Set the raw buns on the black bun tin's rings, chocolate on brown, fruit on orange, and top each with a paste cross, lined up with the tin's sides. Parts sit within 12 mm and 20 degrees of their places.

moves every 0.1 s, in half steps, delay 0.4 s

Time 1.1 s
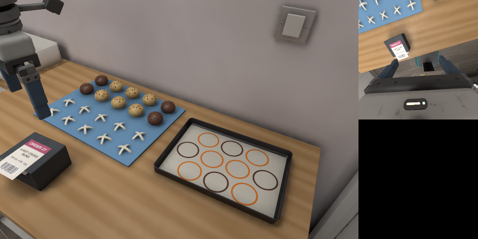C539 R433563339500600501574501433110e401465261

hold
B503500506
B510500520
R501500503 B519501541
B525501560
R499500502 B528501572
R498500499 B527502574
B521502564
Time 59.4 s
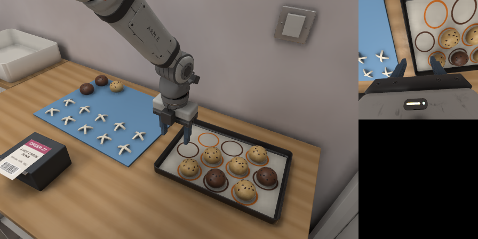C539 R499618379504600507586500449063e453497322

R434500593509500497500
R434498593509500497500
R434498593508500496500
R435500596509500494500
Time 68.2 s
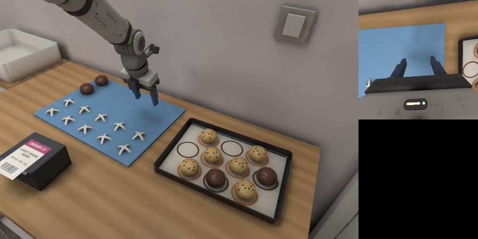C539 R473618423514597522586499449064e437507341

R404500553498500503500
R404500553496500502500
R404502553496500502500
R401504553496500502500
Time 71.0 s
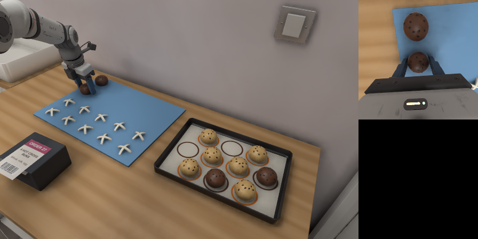C539 R412632457509599515586500449056e406539363

R500480500500500500497
R504458498
R523434487
R547426474500500500497
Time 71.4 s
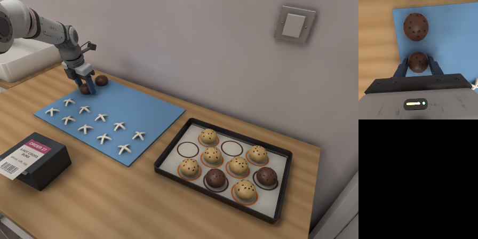C539 R412632457509599515586500449054e407539363

R576444460
R594472448
R604492443500500500497
R604496443
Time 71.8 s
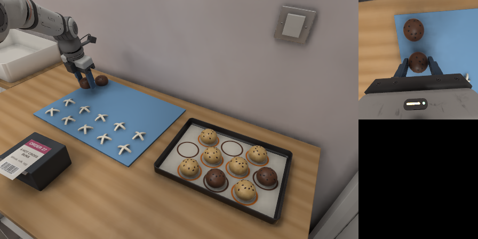C539 R415623455509598515586500449052e407533361

R604498443
R604500443
R604500443500500500497
R604498443
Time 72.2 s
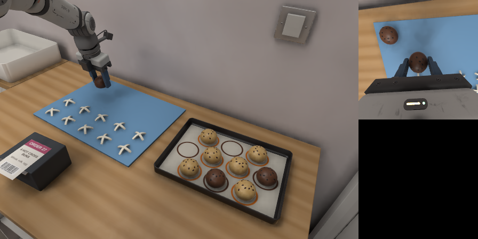C539 R434617445509598515586500450050e417519355

R604498443
R604498443
R604498443
R604500443498500499497
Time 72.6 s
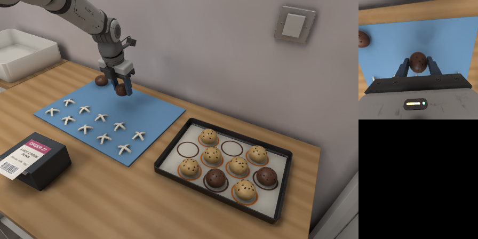C539 R456617433509598516586501450048e428512348

R603500444
R603500444
R604498443
R606498444
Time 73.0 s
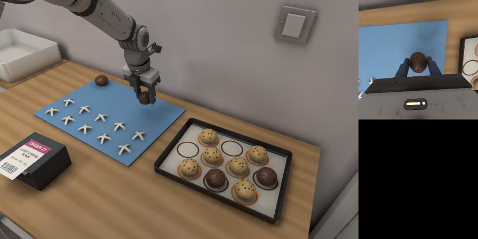C539 R478617421509598516586500450047e439509342

R606498444
R604500443
R604500443500500500500
R604500443
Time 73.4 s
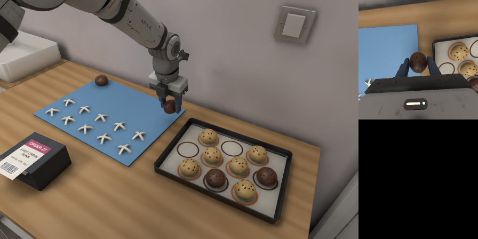C539 R500617409509598515586500450046e451509336

R604504443
R600510445
R586520452
R569526462
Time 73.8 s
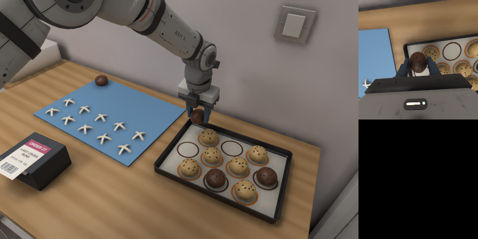C539 R522617398509598515587500450046e462512330

R539518478
hold
hold
hold
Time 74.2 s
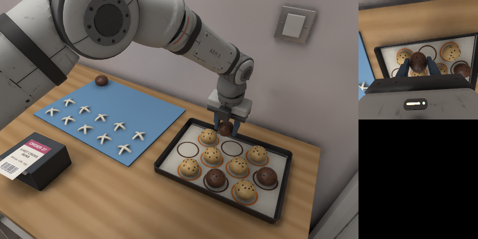C539 R541620387508598515587500450046e473519324

hold
hold
R507532497
R514562493
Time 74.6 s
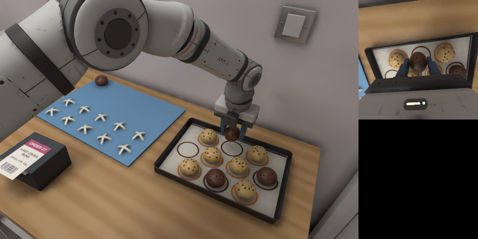C539 R544622385509598515587500450046e476522323

R512564493
R505536496500500500518
R500512500
hold
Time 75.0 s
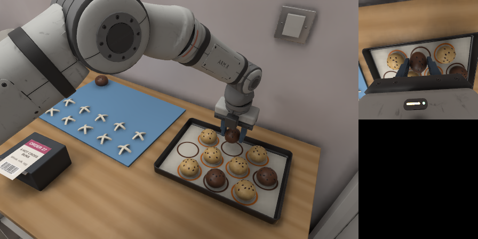C539 R545626385509598515587500450046e476523324

hold
hold
hold
hold
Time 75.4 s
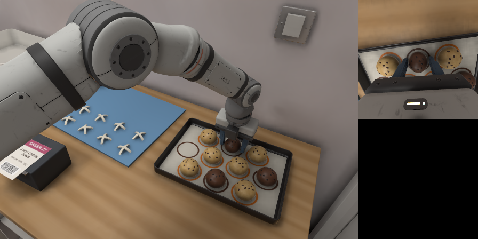C539 R547633384509598515587500450061e479530325

R500472500
R496444502
R476426518503498499500
R452430535504494498500
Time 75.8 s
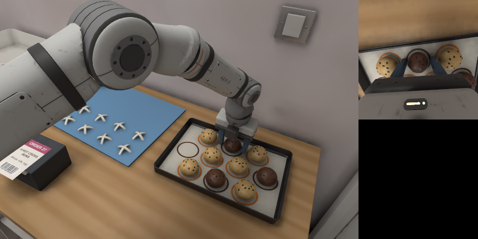C539 R547633384509598515587500450064e479530325

R427450554506492499500
R410474565506492499500
R404494570506492499500
R404498570506492499500
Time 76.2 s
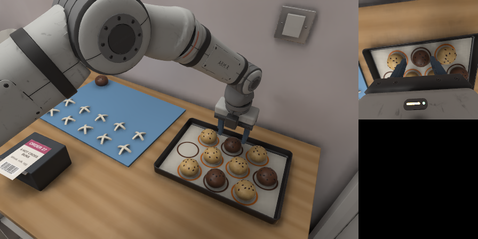C539 R544622386509598516587500451064e476524324

R404500570506492499500
R405498568506492499500
R404498570506492499500
R405500568506494499500
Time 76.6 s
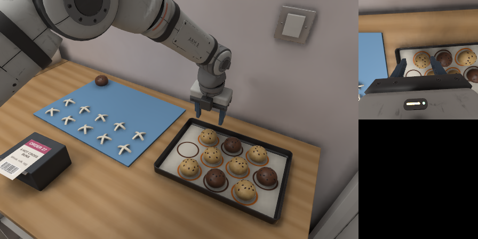C539 R525617400509597521590501456064e466515328

R404500570507492497500
R404498570507492497500
R404498570506492499500
R405500568506492499500
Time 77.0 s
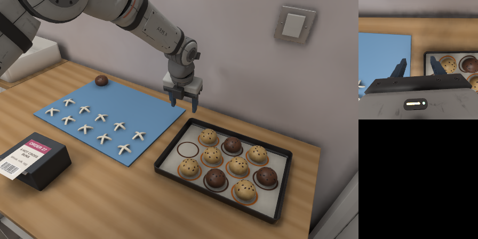C539 R505617415509596525592501461064e456512335

R405500568506492499500
R404498570507492497500
R404498570507492497500
R404498570506492499500
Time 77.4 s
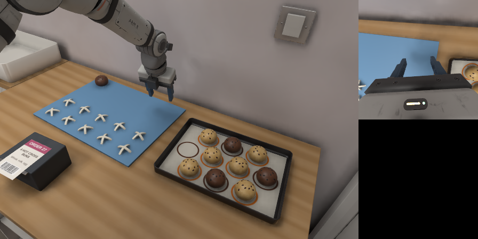C539 R485617429509595529594501466064e446512341

R405500568506492499500
R405500568506492499500
R405500568507492497500
R404500570507492497500
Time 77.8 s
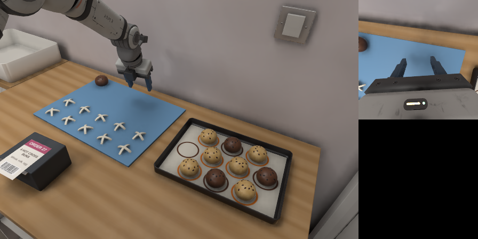C539 R466617444509594533596501471064e436515348

R404502570506494499500
R408506568506494499500
R419516559506494499500
R435522545504494498500
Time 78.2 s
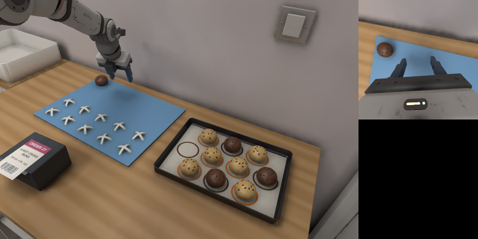C539 R446617458509592537597500477064e425521354

R463514526503496499500
R488504511
hold
hold
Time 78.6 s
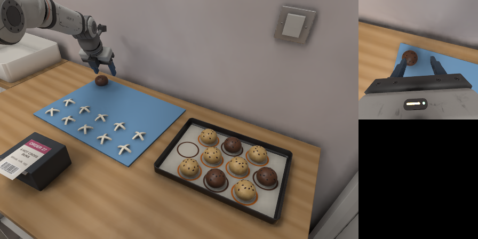C539 R427619472508591541598500481064e416532360

R492532502
R486558503500500500497
R489560502
R496534502500500500497
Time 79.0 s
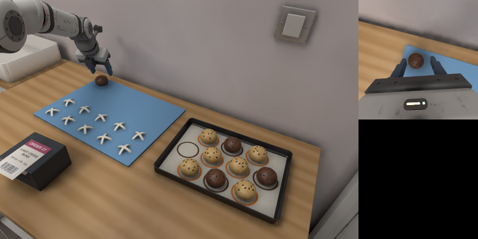C539 R424621474507591541598500482064e413537362

R499514497
R498504499500500500497
hold
R500500500500500500497
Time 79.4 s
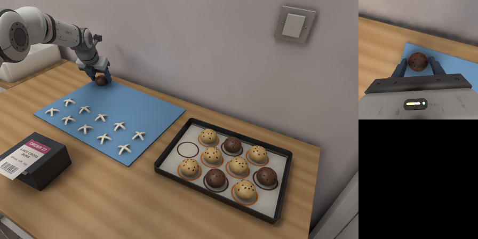C539 R423630475508591541598500482059e413543364

hold
hold
R500480500500500500497
R502460497500502500500
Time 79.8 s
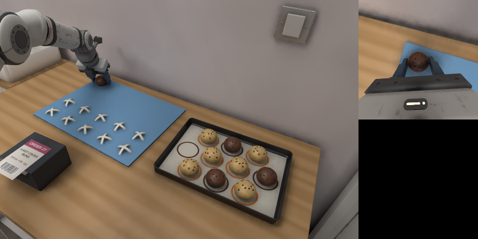C539 R422631475508591541598500482055e413545364

R520434482502512501500
R539426461500524500497
R560442440500532500500
R575472422500532500500
R583492416500532500497
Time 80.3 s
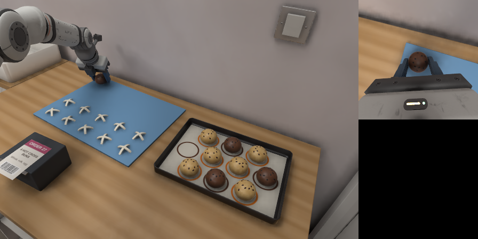C539 R423628474508591541598500482052e413542363

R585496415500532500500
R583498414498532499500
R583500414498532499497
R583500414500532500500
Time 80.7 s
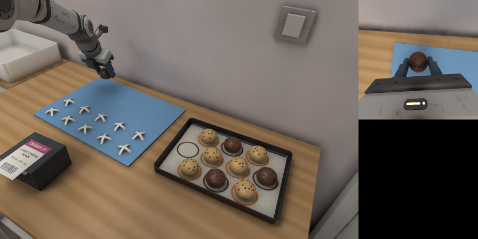C539 R434617463515591539593500463050e416524357

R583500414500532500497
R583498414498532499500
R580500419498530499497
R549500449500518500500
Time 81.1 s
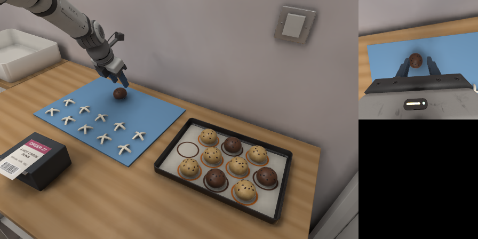C539 R451617445524591535582500443046e423512349

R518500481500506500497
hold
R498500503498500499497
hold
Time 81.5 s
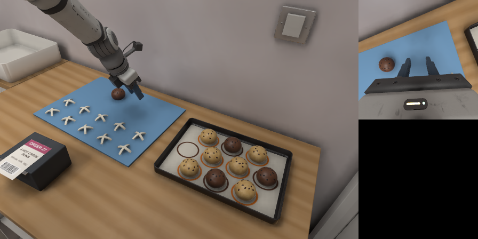C539 R469617427531591529567500426040e429505343

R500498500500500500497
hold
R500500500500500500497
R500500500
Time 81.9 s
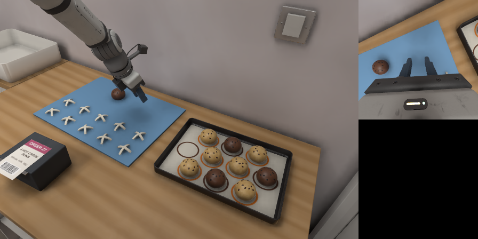C539 R471617425532591528565500424034e430504342

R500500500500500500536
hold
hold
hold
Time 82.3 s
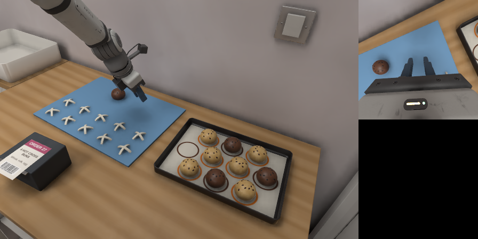C539 R471617425532591528565500424028e430504342

hold
hold
hold
hold
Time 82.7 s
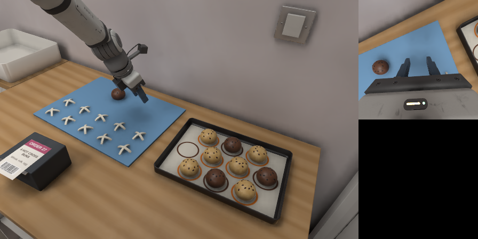C539 R471617425532591527565500424048e430504342

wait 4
R498500499
hold
hold
hold
R483500515493500507500
R464500531486500517500
R443502551483500522500
R433504563484500520500
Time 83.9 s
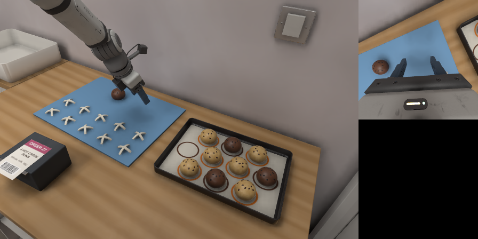C539 R471617425532591527565500424064e430504342

R427506569482500519500
R429510568482500519500
R440516560486500517500
R452520545490500515500
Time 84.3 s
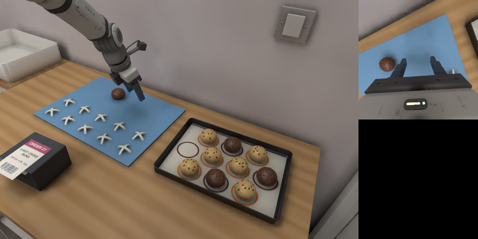C539 R464617431523595520565500424064e429509346

R471514524494500508500
R492504509
R500498500
hold
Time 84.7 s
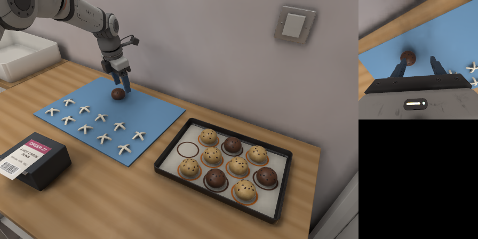C539 R450619445510599508565500424064e426526356

R499506502
R495532507
R490560510500500500497
R490560508
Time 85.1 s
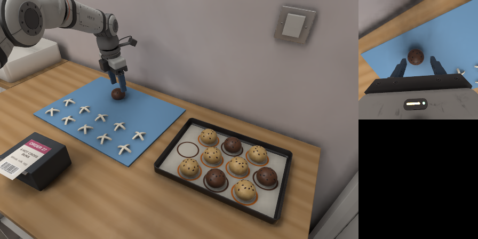C539 R446621448507600506565500424064e425532359

R496538502
R499514497500500500497
R501504498500500500500
R499500502500500500497
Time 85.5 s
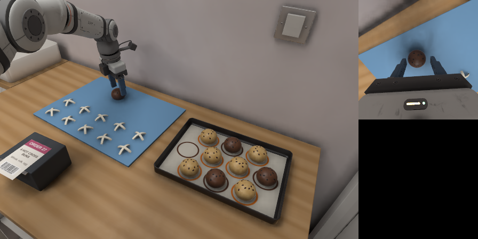C539 R445627449507600505565500424063e425537360

hold
R500498500500500500497
hold
R501496498
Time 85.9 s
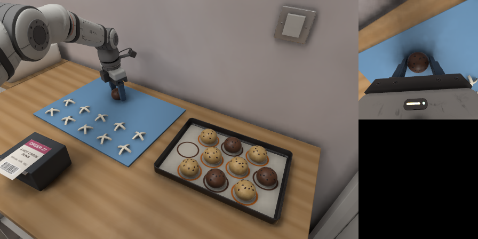C539 R445632449507600505565500424058e425541361

R501482498500500500497
R502462497
R515438486500506500500
R530426470500514500497
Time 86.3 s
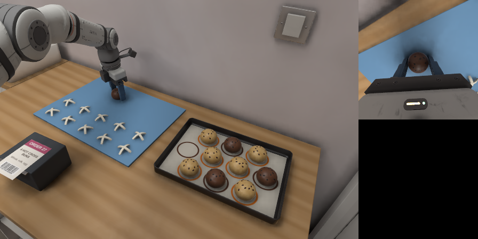C539 R445632450507600505565500424054e425541361

R552440448502518501500
R567468430500516500500
R577490419500516500497
R577496419500516500500
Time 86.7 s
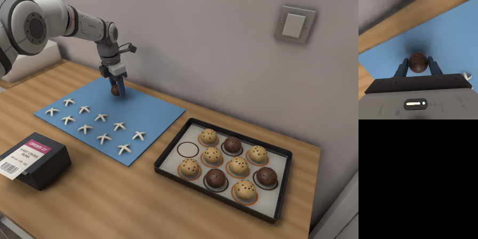C539 R446626448507600505564500423051e425535360

R577498419500518500500
R577498422498518499497
R578500420498516499500
R578498420500516500500
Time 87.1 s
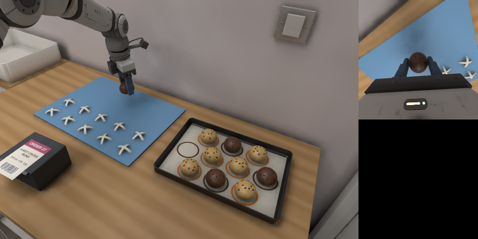C539 R459618435507600505554500416049e431520352

R577498419500516500500
R576498421500518500497
R577500422498518499500
R578500420498516499500
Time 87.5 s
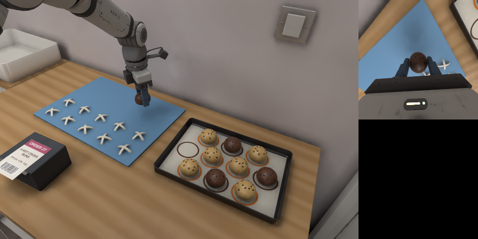C539 R475618419508600504543500410047e439511344

R578504420500516500500
R575510422500516500500
R562522433500514500500
R549526449498512499500
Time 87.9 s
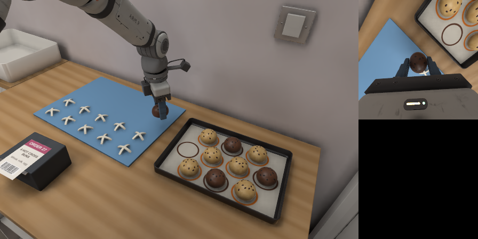C539 R491618402508600503531501405046e448506335

R527518470
R510506490
R501498498500500500500
hold
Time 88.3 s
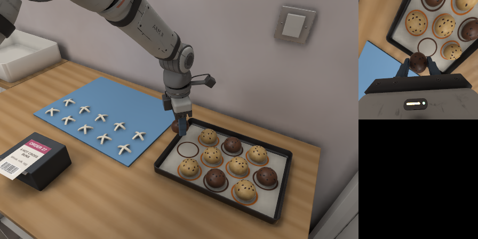C539 R506620387508600503521501402046e456505328

hold
R505532493
R511562488
R510562490
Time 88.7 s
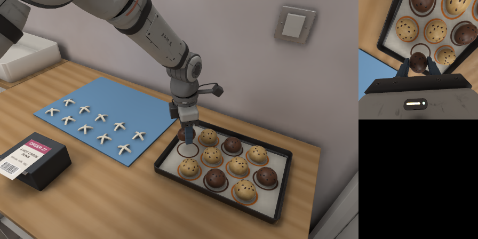C539 R510622383509600502518500402046e458506327

R504534498500500500518
R498512499
hold
hold
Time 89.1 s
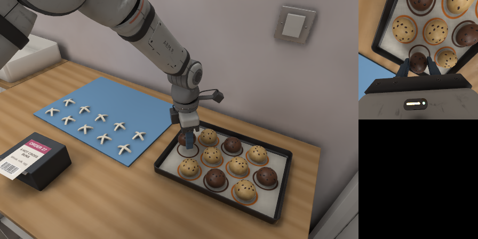C539 R511629381509600501518500402046e461509328

hold
hold
hold
hold
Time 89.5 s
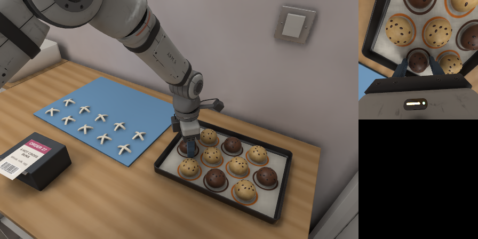C539 R512633381509600501518500402062e462512329

R500490500
R500478500
R500464500
R498456499500498500476
R494454501500492500500
R488456504500486500500
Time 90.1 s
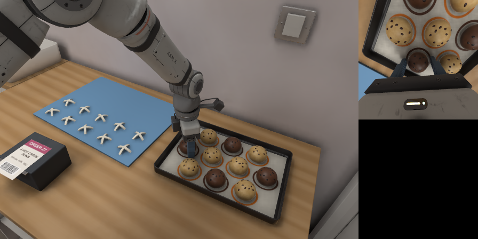C539 R512632381509600501518500402064e462511329

R476464508499476502500
R466472511498466503500
R459482513498462503500
R457488514499462502500
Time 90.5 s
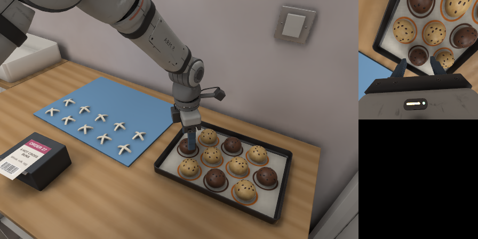C539 R511623381508600502521500402059e460506327

R455492513497462501500
R455496513496462502500
R457498514498462503500
R457500514498462503500
